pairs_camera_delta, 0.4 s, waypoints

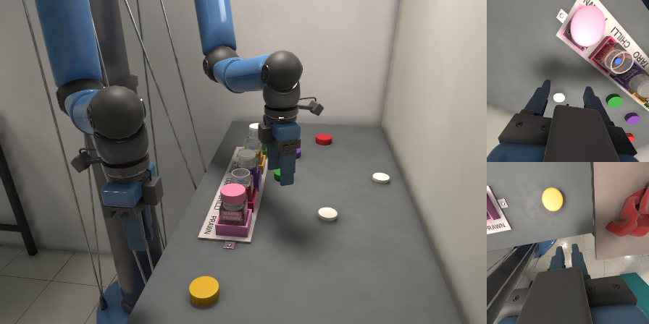R -173 128 639, 3 89 46, -16 45 -88, 17. L 81 21 837, 3 89 45, -29 -42 86, 66. Base. Camera 541, -2 -89 -45

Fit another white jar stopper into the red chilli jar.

R: position x=+0 y=+0 z=+0 | L: position x=+59 y=+7 z=+17 rotation rx=-0.9 ry=-30.7 rz=-15.3 | base forward=+0 left=+0 turn_left=+0.0
